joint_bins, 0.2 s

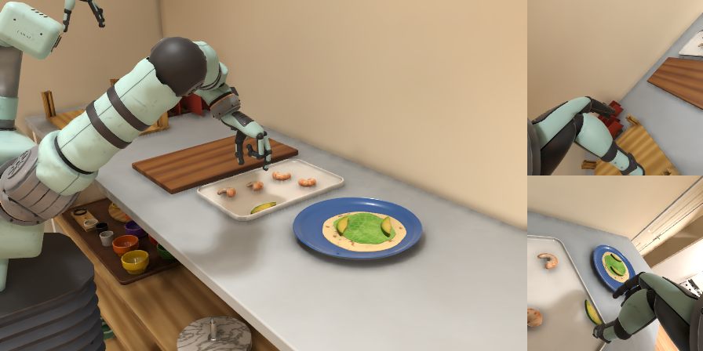R joints 147 62 -119 107 -122 116 -87, 541 -233 106, 0 -1 -100, 33 -94 1, 33, tips 13 7 105, 13 69 106, 5 37 62. L joints 45 135 9 93 158 -102 51, 425 367 346, 0 0 -100, -100 0 0, 81, tips 13 10 103, 18 -89 104, 3 -90 105. Torso joints 118. Base. Camera -76 -1178 552, 52 76 -39, 82 -58 -5

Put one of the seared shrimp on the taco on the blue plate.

128 104 138 120 142 145 148 108 128 125 128 128 132 128 127 128 129 128 128 128 128 128 128 128 255 128 128 128 128 128 128 128 128 128 128 128 128 128
